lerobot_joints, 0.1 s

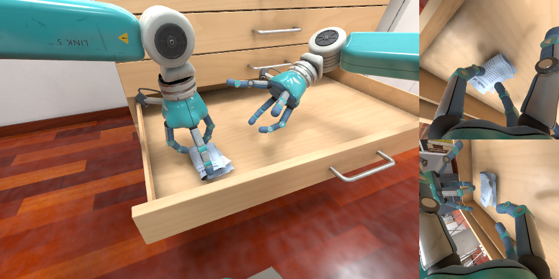R joints 35 58 -19 96 109 -73 140, 457 -249 373, -12 80 -59, -63 -52 -57, 114, tips 0 -102 102, 24 0 123, 0 25 123, -101 0 104. L joints 94 12 -79 78 -114 75 94, 457 -99 342, 1 -13 -99, 99 10 0, 126, tips 0 96 109, 18 0 124, 0 -83 118, -23 0 123. Torso joints 17. Camera 164 -29 606, 72 -27 -64, -34 -94 0
{"right_j1.pos": 35.0, "right_j2.pos": 57.6, "right_j3.pos": -19.3, "right_j4.pos": 96.3, "right_j5.pos": 108.7, "right_j6.pos": -72.9, "right_j7.pos": 140.3, "right_grip.pos": 90, "right_thumb_x.pos": 0.0, "right_thumb_y.pos": -102.4, "right_thumb_z.pos": 102.1, "right_index_x.pos": 24.4, "right_index_y.pos": 0.0, "right_index_z.pos": 123.1, "right_middle_x.pos": 0.0, "right_middle_y.pos": 25.1, "right_middle_z.pos": 122.9, "right_ring_x.pos": -100.7, "right_ring_y.pos": 0.0, "right_ring_z.pos": 104.1, "left_j1.pos": 94.2, "left_j2.pos": 11.5, "left_j3.pos": -79.0, "left_j4.pos": 78.4, "left_j5.pos": -113.8, "left_j6.pos": 74.9, "left_j7.pos": 93.8, "left_grip.pos": 100, "left_thumb_x.pos": 0.0, "left_thumb_y.pos": 95.6, "left_thumb_z.pos": 108.9, "left_index_x.pos": 18.3, "left_index_y.pos": 0.0, "left_index_z.pos": 123.7, "left_middle_x.pos": 0.0, "left_middle_y.pos": -83.0, "left_middle_z.pos": 117.7, "left_ring_x.pos": -22.7, "left_ring_y.pos": 0.0, "left_ring_z.pos": 122.9, "t1.pos": 16.6}

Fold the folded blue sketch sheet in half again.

{"right_j1.pos": 35.0, "right_j2.pos": 57.6, "right_j3.pos": -19.3, "right_j4.pos": 96.3, "right_j5.pos": 108.7, "right_j6.pos": -72.9, "right_j7.pos": 140.3, "right_grip.pos": 91, "right_thumb_x.pos": 0.0, "right_thumb_y.pos": -102.8, "right_thumb_z.pos": 102.3, "right_index_x.pos": 24.7, "right_index_y.pos": 0.0, "right_index_z.pos": 123.2, "right_middle_x.pos": 0.0, "right_middle_y.pos": 25.2, "right_middle_z.pos": 122.9, "right_ring_x.pos": -101.3, "right_ring_y.pos": 0.0, "right_ring_z.pos": 103.5, "left_j1.pos": 94.4, "left_j2.pos": 11.5, "left_j3.pos": -79.4, "left_j4.pos": 78.8, "left_j5.pos": -114.8, "left_j6.pos": 74.8, "left_j7.pos": 94.5, "left_grip.pos": 100, "left_thumb_x.pos": 0.0, "left_thumb_y.pos": 94.9, "left_thumb_z.pos": 108.8, "left_index_x.pos": 18.4, "left_index_y.pos": 0.0, "left_index_z.pos": 123.6, "left_middle_x.pos": 0.0, "left_middle_y.pos": -83.4, "left_middle_z.pos": 118.1, "left_ring_x.pos": -22.1, "left_ring_y.pos": 0.0, "left_ring_z.pos": 122.9, "t1.pos": 16.6}
